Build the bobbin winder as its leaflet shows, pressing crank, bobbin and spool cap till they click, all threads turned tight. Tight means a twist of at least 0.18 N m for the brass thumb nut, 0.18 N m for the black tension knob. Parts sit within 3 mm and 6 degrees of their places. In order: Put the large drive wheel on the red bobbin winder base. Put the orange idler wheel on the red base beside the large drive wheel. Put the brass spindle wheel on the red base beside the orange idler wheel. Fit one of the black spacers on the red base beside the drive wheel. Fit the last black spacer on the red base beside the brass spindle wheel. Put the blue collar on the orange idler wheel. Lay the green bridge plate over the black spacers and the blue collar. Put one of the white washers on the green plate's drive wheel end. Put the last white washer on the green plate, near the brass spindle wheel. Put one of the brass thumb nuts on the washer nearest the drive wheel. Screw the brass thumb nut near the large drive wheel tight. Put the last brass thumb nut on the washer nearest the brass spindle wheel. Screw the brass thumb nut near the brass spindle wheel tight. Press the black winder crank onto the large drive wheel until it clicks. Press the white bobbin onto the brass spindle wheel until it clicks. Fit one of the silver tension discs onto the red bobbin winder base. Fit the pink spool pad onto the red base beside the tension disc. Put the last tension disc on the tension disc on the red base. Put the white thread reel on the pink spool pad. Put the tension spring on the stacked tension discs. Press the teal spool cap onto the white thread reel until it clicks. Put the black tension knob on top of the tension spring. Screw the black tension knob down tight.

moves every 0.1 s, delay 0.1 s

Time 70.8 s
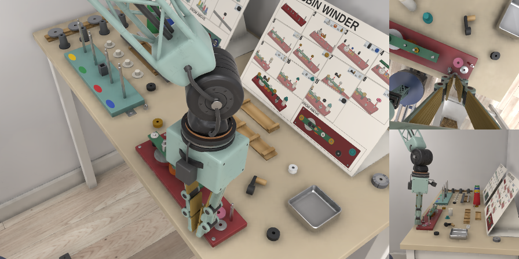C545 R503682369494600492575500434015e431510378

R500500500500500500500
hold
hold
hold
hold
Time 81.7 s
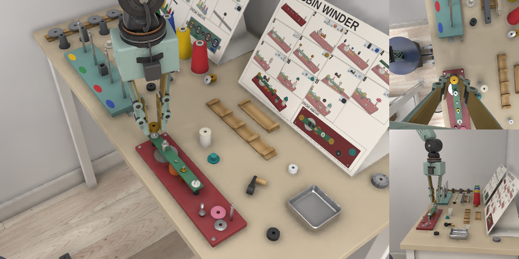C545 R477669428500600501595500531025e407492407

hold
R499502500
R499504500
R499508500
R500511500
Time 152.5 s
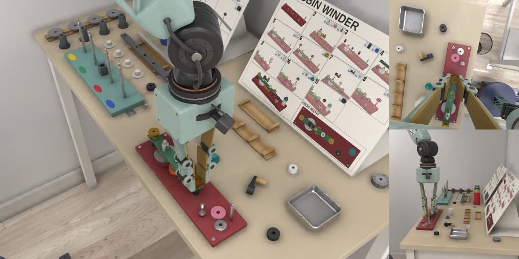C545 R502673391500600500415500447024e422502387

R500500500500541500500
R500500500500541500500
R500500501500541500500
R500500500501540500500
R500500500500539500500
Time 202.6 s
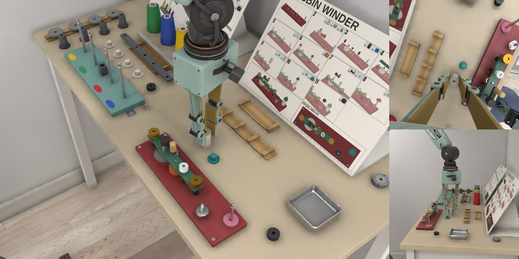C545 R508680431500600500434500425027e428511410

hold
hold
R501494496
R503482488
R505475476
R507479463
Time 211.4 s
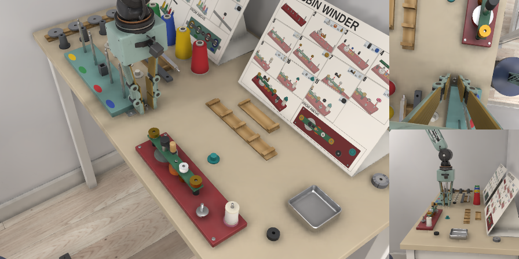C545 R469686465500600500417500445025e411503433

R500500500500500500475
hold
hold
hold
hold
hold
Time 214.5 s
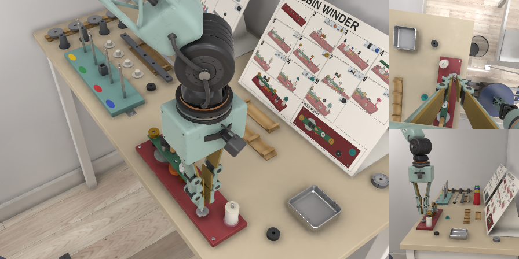C545 R505670377500600500417500445010e422501378

hold
hold
R500503501
R499506501
R499509501
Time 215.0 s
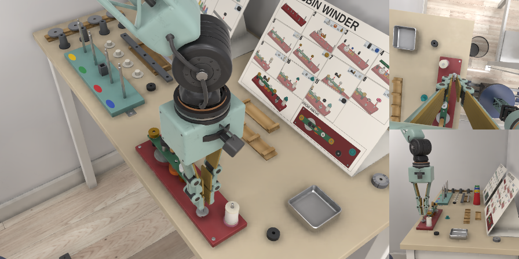C545 R505671377500600500417500445010e422502379

R500510500
hold
R500502500
hold
hold
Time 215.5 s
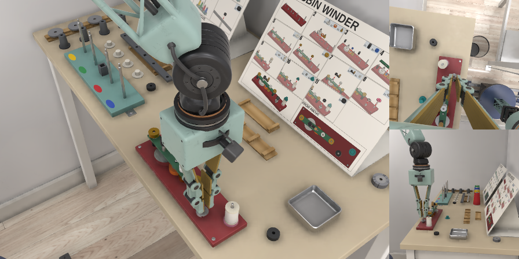C545 R505674377500600500417500445010e424503379

R500508500
R500514500
R501513500
R500505500500500500514
R500501500
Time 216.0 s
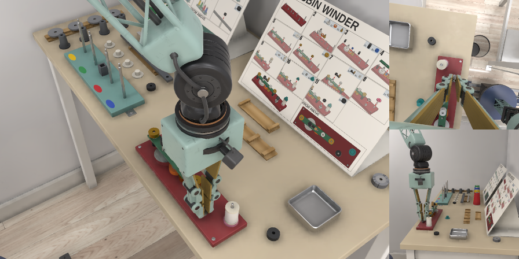C545 R505678377500600500417500445010e426505379

hold
hold
R500497500
R500484500
R500471503
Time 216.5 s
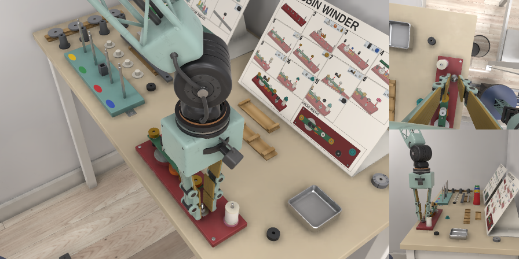C545 R505677377500600500417500445025e426505379

R503471516
R506482532500500500503
R508495544
R508501548
R509506549
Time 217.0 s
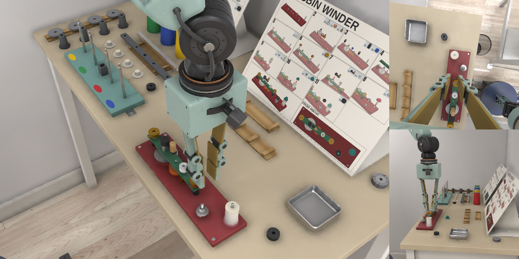C545 R507667391501600499416500445028e421501385

R509507549
R509511548
R508516544
R505523530
R503526516
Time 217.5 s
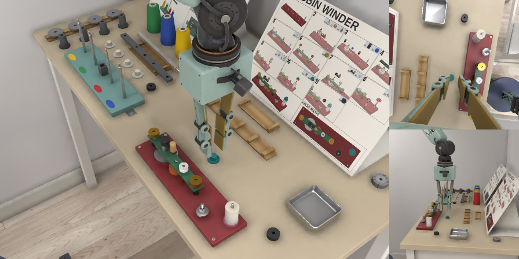C545 R512672414500600498416499445028e427507400

R501518505
R500507501
hold
hold
hold
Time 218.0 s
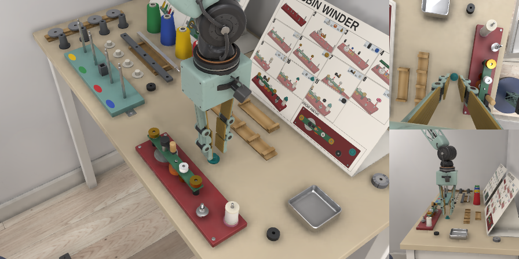C545 R513680419500600500417500445028e430511403

hold
R500509500
R500518499
R500516499
R500506500
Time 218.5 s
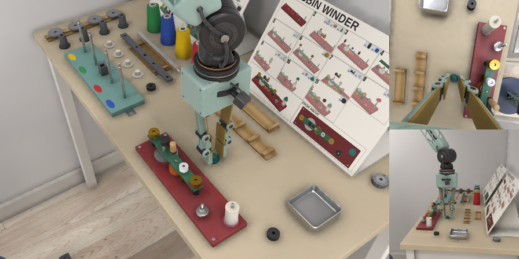C545 R512684418500600500417500445028e432513403

hold
R500501500500500500480
hold
R500500500
hold
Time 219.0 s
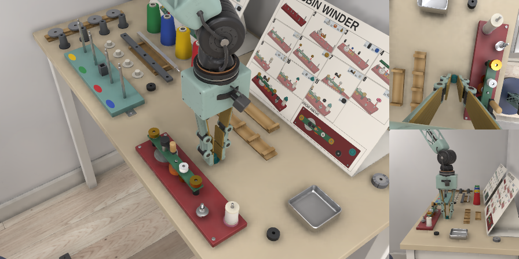C545 R512685418500600500417500445015e433514403

hold
hold
R500498499
R501487492
R503476484
R505473471
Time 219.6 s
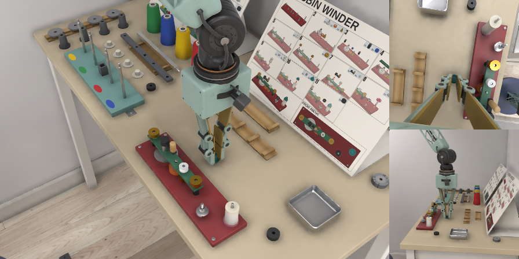C545 R513683417500600500417500445014e432513402

R507478461
R507480456
R508480456
R508480456
R508481456
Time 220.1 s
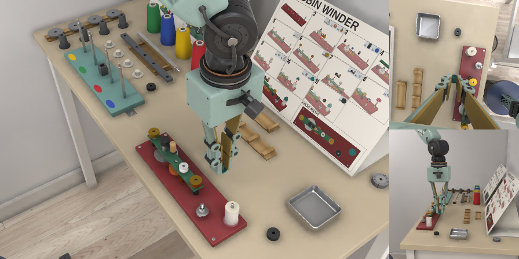C545 R516670397500600501417501445014e428507390

R507481456
R507483458
R505496468
R503509481
R502511492
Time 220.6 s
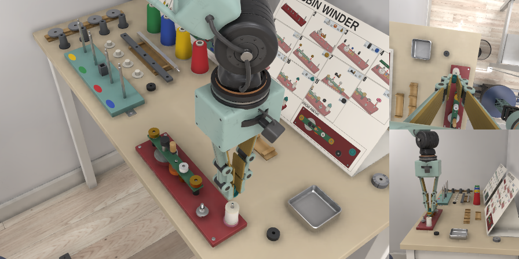C545 R519662375500600502417501445014e426505377

hold
hold
hold
R500502500
R500504500
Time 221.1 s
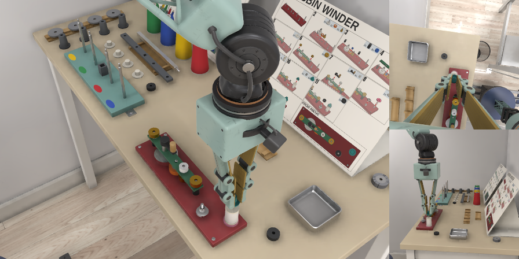C545 R520665373500600500417500445014e427506377

R501507500
R500509500
R500507500
hold
hold
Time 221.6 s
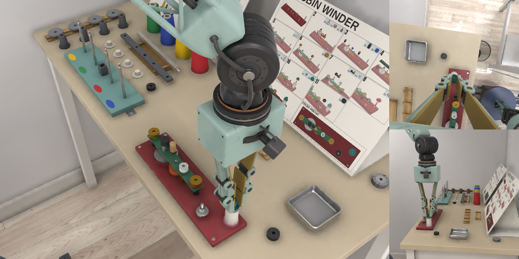C545 R520668373500600500417500445014e429508377

R500502500
R500505500
R500506500
R500506500
R500506500
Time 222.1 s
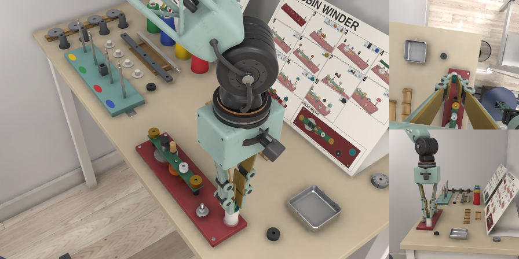C545 R520669373500600500417500445014e430508377

R500508500
R500509500
hold
hold
R500504500
R500501500
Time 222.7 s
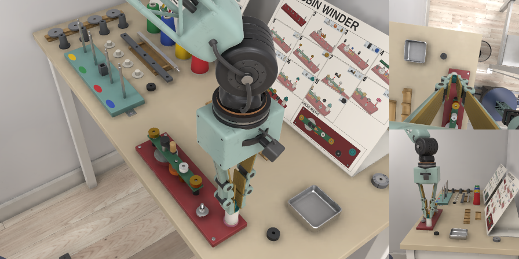C545 R520669373500600500417500445014e430509377

R500499500
R500498500
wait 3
R500499500500500500513
hold
R500500500
hold
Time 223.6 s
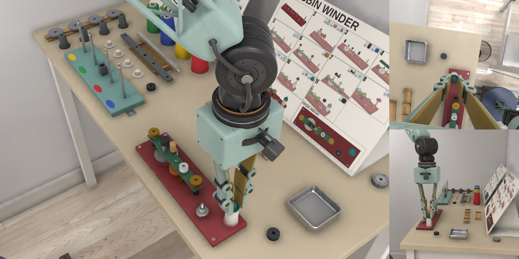C545 R520669373500600500417500445026e429508377

R500498500
R501483500
R503471499500502500500
R507475497500513500500
R514490495500525501511
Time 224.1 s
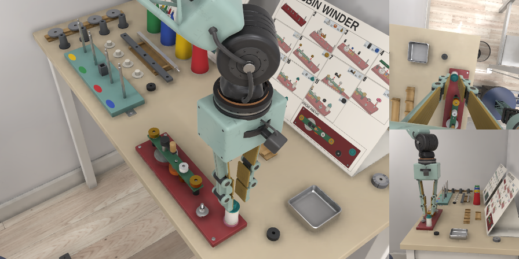C545 R520663373501600500416500446027e427506377

R518504494501532501500
R519510494500535500500
R520514493500537500500
R520515494500536500500
R521516493500536499500
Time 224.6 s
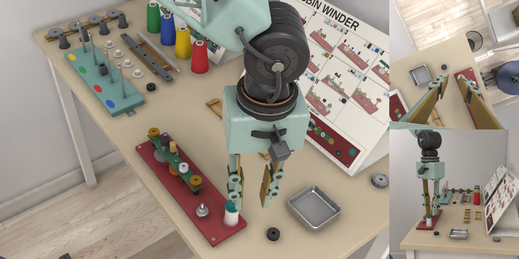C545 R529663370499600500400499501038e433512375

R519515494500536499500
R517517494499535499500
R514520495499532499500
R511525496500520498500
R508529497
